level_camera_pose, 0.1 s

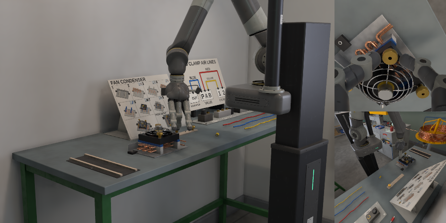R 39 357 1630, 0 100 0, 14 0 -99, 27, tips 0 -26 176, 30 123 159, 0 24 178, -30 125 157. Base. Camera 466, 0 18 98, 100 0 0
R510589658500600500514500401027t500500500i500500500m500500500r500500500 B500500500

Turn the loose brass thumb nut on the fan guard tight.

R510589658500600500555500416027i500502498
